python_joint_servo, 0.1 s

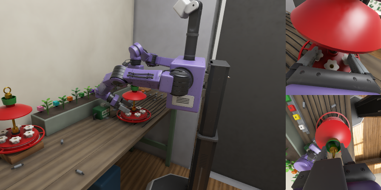R joints 90 23 107 114 -34 -134 -113, 366 -9 1051, 0 1 -100, -96 27 0, 44. L joints 93 1 45 58 31 -118 85, 398 0 879, -86 -22 -47, -25 97 0, 94. Torso joints 743. Base. Camera -5 1071 1381, 26 -91 -33, -95 -30 5
right.servo_j([1.563, 0.395, 1.874, 1.983, -0.589, -2.335, -1.966])
right.gripper.move(0.044)
left.servo_j([1.625, 0.020, 0.786, 1.010, 0.539, -2.054, 1.492])
left.gripper.move(0.094)
torso.move(0.743)
base.move(0.000, 0.000, 0.000)

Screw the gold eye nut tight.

right.servo_j([1.564, 0.396, 1.873, 1.980, -0.587, -2.335, -1.967])
left.servo_j([1.620, 0.017, 0.783, 1.005, 0.531, -2.047, 1.485])
